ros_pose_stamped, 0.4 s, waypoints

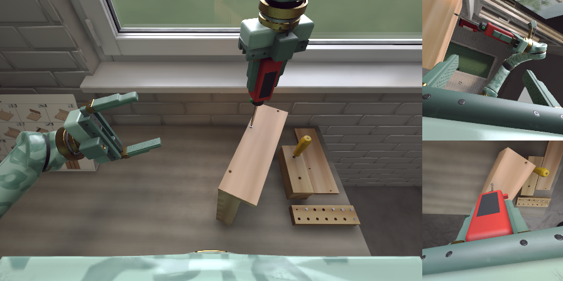R 444 -109 437, 0 -1 -100, 27 -96 1, 42. L 358 134 405, 25 -96 12, 14 16 98, 110. Base. Head 0 55. Camera 106 0 704, 57 0 -82, 0 -100 0
right_pose: {position: {x: 0.4441, y: -0.1088, z: 0.4373}, orientation: {x: 0.991, y: 0.135, z: 0.000, w: 0.005}}
right_gripper: {position: 0.0418}
left_pose: {position: {x: 0.3580, y: 0.1335, z: 0.4053}, orientation: {x: 0.647, y: 0.143, z: 0.029, w: 0.748}}
left_gripper: {position: 0.1100}
base: {forward: 0.0000, left: 0.0000, turn_left: 0.000}
head: {pan: 0.000, tilt: 0.960}

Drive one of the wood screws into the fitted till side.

right_pose: {position: {x: 0.4454, y: -0.1091, z: 0.4261}, orientation: {x: 0.992, y: 0.128, z: 0.000, w: 0.003}}
right_gripper: {position: 0.0314}
left_pose: {position: {x: 0.3596, y: 0.1333, z: 0.4047}, orientation: {x: 0.647, y: 0.144, z: 0.028, w: 0.748}}
base: {forward: 0.0001, left: 0.0000, turn_left: 0.000}
head: {pan: -0.002, tilt: 0.960}
